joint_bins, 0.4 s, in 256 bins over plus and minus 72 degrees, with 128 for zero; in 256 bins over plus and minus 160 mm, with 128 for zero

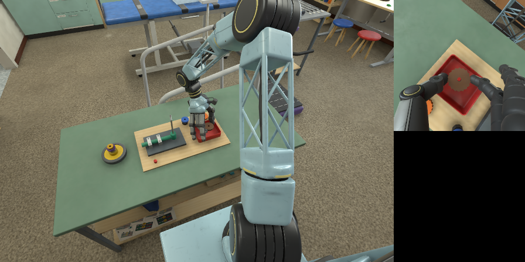R joints 24 44 27 103 -35 66 -105, 620 -107 876, -38 -24 -89, -61 79 5, 46, tips 0 -36 176, 30 97 176, 0 33 178, -30 96 176. Torso joints 482. Base. Head -20 50. Camera 13 176 1629, 60 -22 -77, -34 -94 0

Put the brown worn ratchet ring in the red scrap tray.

127 133 126 128 126 124 130 52 128 128 128 128 128 128 128 128 128 128 128 128 128 128 128 128 128 128
